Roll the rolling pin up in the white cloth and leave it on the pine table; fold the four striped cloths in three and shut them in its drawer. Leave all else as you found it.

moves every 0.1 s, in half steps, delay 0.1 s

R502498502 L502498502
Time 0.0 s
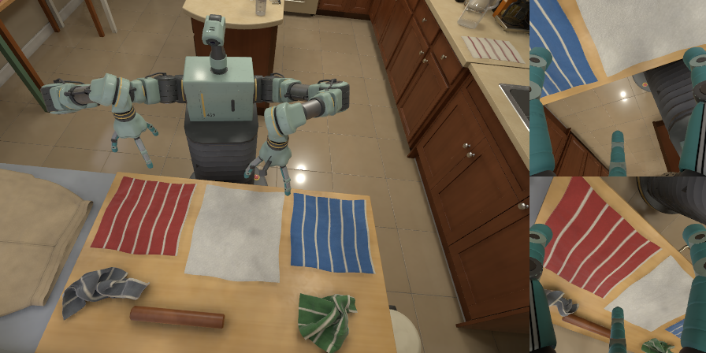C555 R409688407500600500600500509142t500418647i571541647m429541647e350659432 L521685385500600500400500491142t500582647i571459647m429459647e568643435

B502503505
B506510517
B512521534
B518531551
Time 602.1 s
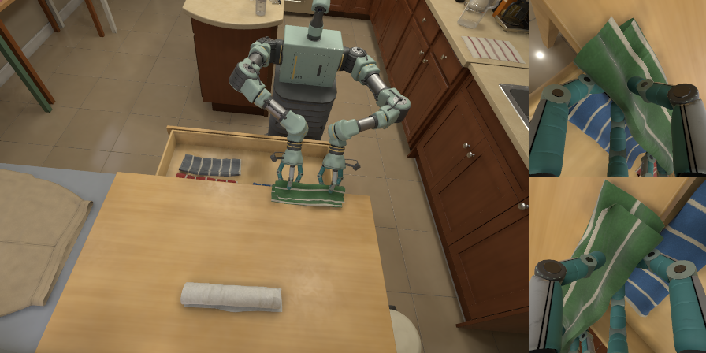C555 R544740412496581442506558581031t500477647i520512647m479512647e493668487 L586740409496581442494442419026t500521646i518489646m482489646e650687477

R500496502504500498500t500505500i495497500m504497500 L500496502504500498500t500490496i487508494m512507494
R500498502504500498500t500505500m504498500 L500496504504500498500t500497500i498502500m502501500
R500498502504500498500t500505500i495497500m504498500 L500498504504500498500t500498501i497502501m501501502
R500500504t500504500m504498500 L500498504504500500500t500500502m498499503
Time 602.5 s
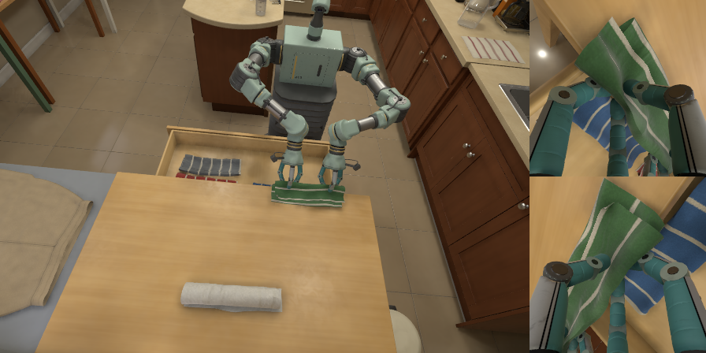C555 R544740412496583444506556582018t500484647i514508647m484509647e493668487 L586740410496583444493444418015t500517646i513493645m486492645e650686477

R500500504504500500500t500505500i495497500m504497500 L500498504504500500500t500497501i498501501m502501501
R499500506504500500500t500504500m505497500 L500498504504500500500t500496500i496502500m504502500
R500498504504500500500t500505500i495497500m505497500 L500498504504500498500t500496500i495502500m504502500
R500498504504500500500t500505500i495497500m505497500 L500498504504500498500t500495500i495502500m504502500
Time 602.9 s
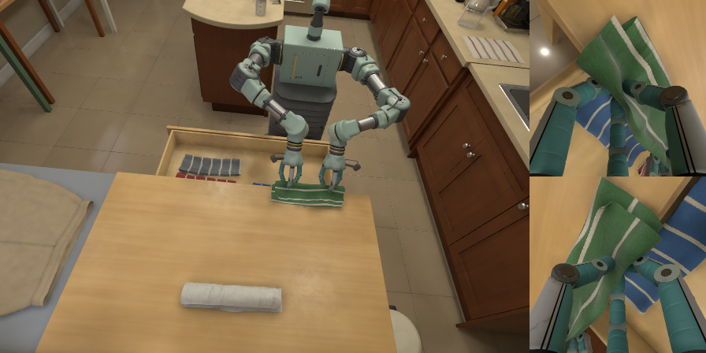C555 R544740413496584446506554584008t500489647i510506647m489506647e494668487 L586740410496584446494446416010t500514646i510494647m488493646e650686477

R500498504t500506500i495497500m505497500 Li495503500m504502500
Rt500507499i494496499m506497499 L500498504502500500500t500495500i495503500m504502500
Rt500508499i492495498m507496499 Lt500495500i495504500m504503500
Rt500503498i496497498m508496498 Lt500494500i494504499m505504500
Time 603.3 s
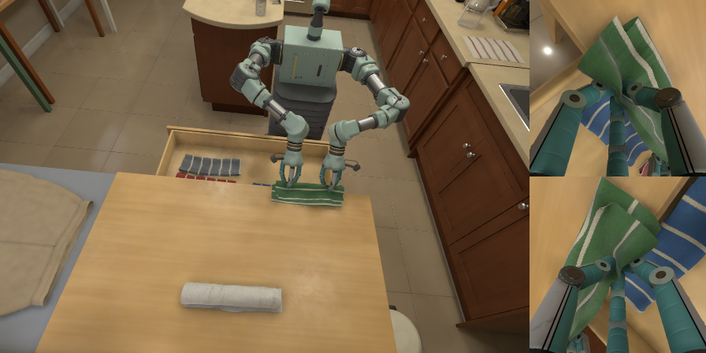C555 R544740413496585447506553584004t500491649i509506649m491505649e494668486 L586740410496585447493447416004t500511648i507495649m491494648e649686477

Rt500512494i486491492m513492493 Lt500498499i493505498m506504499
Rt500523487i474484481m525485482 Li496503497m508505498
Rt500531480i464479469m534480470 Lt500488494i487508492m512507493
Rt500531480i464479468m534480469 Lt500478488i476514482m522513483
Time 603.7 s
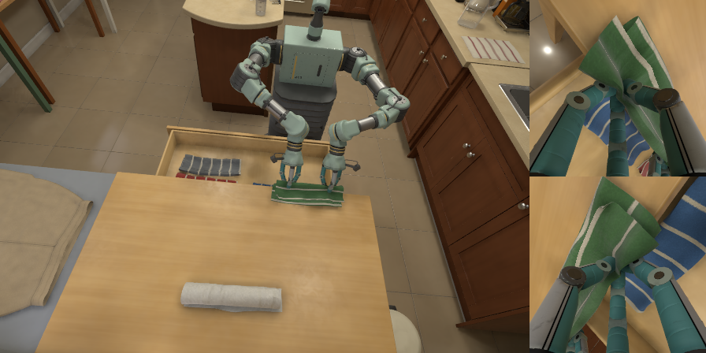C555 R544740413496585447506553584002t500491649i508505649m492505649e494668486 L586740410496585447493447415003t500512649i506496649m492495649e649686477

Rt500530480 Lt500470482i467520471m531519472
Lt500470480i467522468m532520470
Li468522469
R500496504 L500496502t500471481
R500492504 L500492502
R499486506 L502486504
R499478506 L501478506498500500500
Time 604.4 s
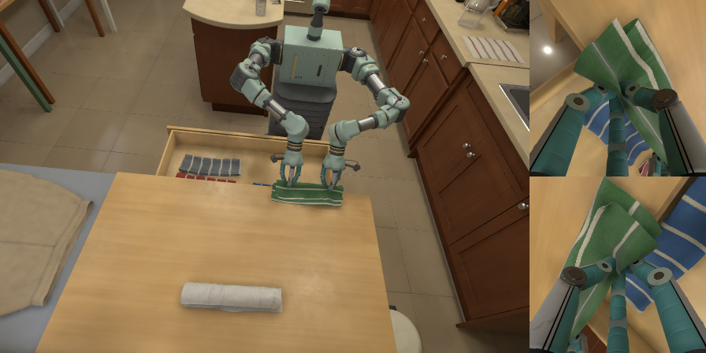C555 R544740413496585447506553584002t500492648i507506649m492505649e494668487 L586740410496585447493447415000t500510648i504494648m494495648e649686477

R499472508498500500500 L501472508
R501468508 L501468508
R501468510 L499468510498500500500
R501468510498500500500 L499466510496500500500
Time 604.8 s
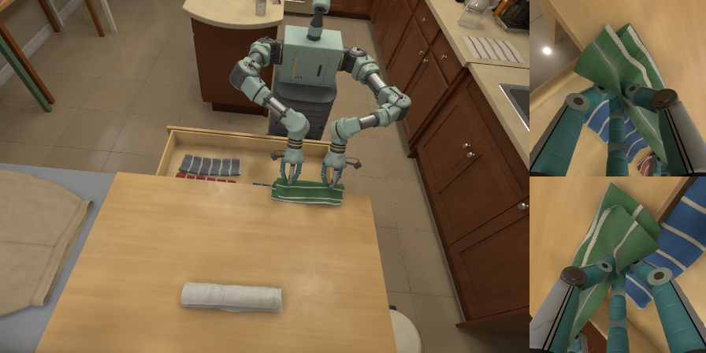C555 R544736414496584446506554584002t500492648i507506649m492505649e493665488 L586736411496584446493446416000t500510648i504494648m494495648e650683477

R499468510 L499466510
R499466508496500500500 L501466508
R499468508 L501468508498500502500
R501472508 L501472506
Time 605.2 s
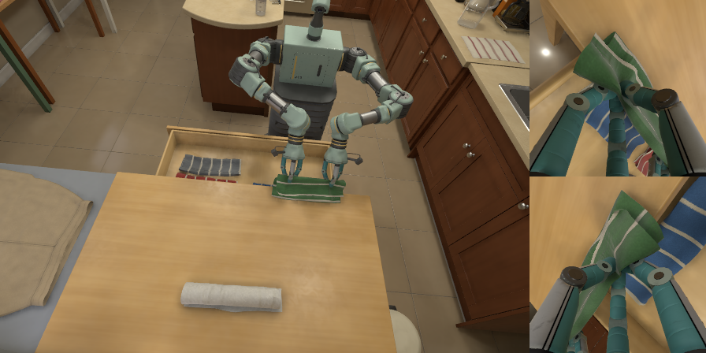C555 R544732415496584445506555583002t500492648i507506649m492505649e493663488 L586732412496584445493445417000t500510648i504494648m494495648e650681477

R499478506 L499478506
hold
hold
hold
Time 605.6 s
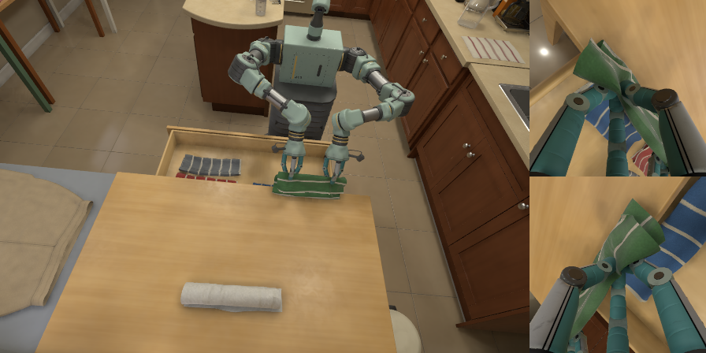C555 R544729415496583445506556583002t500492648i507506649m492505649e492661489 L586729412496583445494444417000t500510648i504494648m494495648e651679478

hold
R500496504
R499496506 L500496504
R497496512 L499496512
R494496519 L494494519
R488494531 L488494531
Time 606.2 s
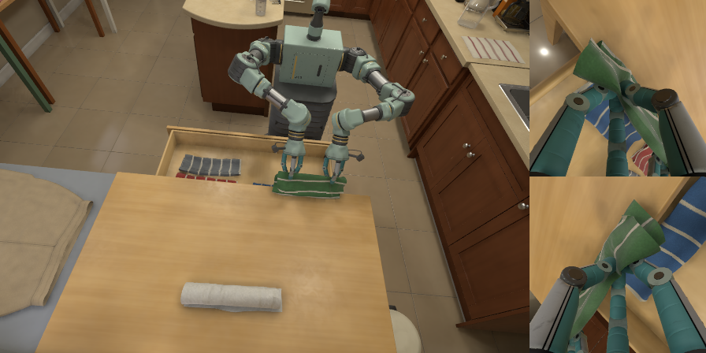C555 R544729416496583445506556583002t500492648i507506649m492505649e492660489 L586729413496583445494445417000t500510648i504494648m494495648e651679478

R483494540 L484494538
R477494546502500500500 L479494544502500498500
R473496545 L475496545
R471498545e470488517 L469496543
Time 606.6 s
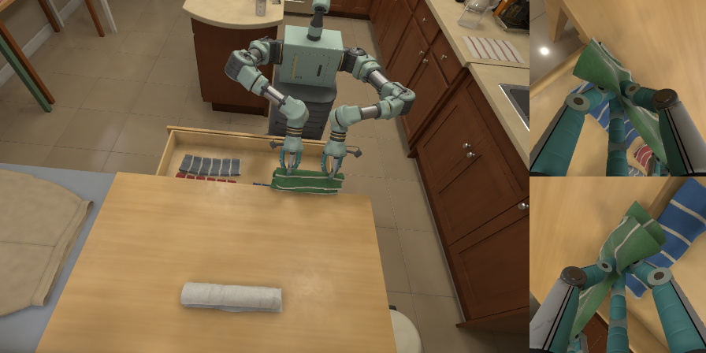C555 R541728421496583445506555583002t500492648i507506649m492505649e487658492 L583728418496583445494445417000t500510648i504494648m494495648e651677478

R467500543502500500500 L465500540502500500500
R461502540502500500500 L459502540502500500500
R455502539 L455504539
R451506539502500500500 L451506539502500500500
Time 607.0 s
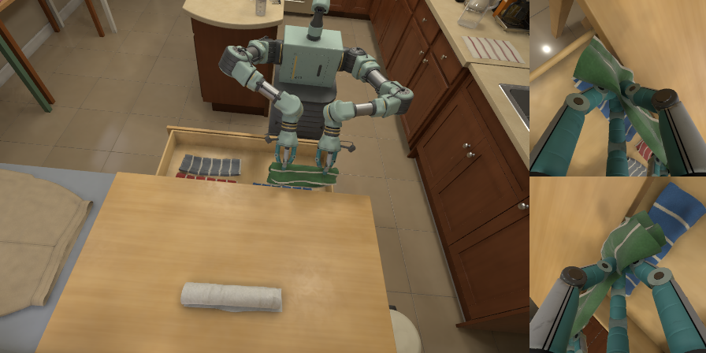C555 R537728427496584445506555583002t500492648i507506649m492505649e482656495 L579728424496584446494446416000t500510648i504494648m494495648e648677477

R450510537502500500500 L450510537
R452512535 L454512535502500500500
R458516532502500500500 L458516534
R468520531 L468520531502500500500
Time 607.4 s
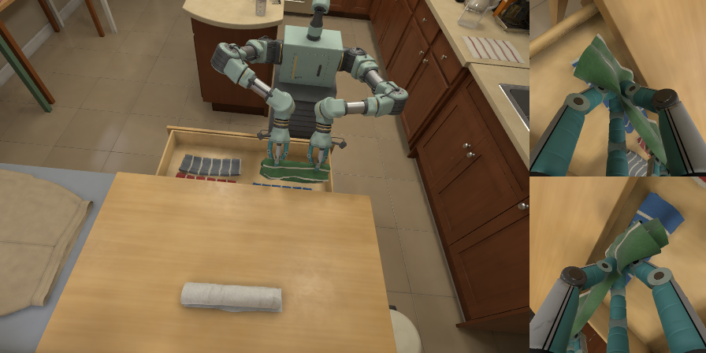C555 R529730432496584446506554584002t500492648i507506649m492505649e474656498 L571730429496584446494446416000t500510648i504494648m494495648e642676476

R477528530 L477528530
R485540528 L485540526
R487550525 L487550525
R491558523 L491558523
